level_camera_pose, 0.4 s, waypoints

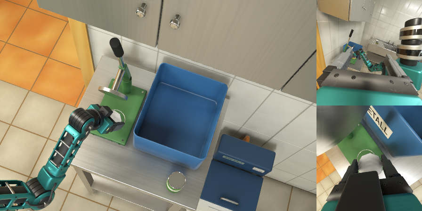R -69 1259 459, 40 84 36, 69 -3 -72, 69. L -662 769 440, 98 9 -19, -18 -12 -98, 94. Camera 1340, 7 92 38, 100 -7 0
R483815365540584536569497428069 L334692360598509481482488402094

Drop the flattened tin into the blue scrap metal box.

R489793359543578546582488444056
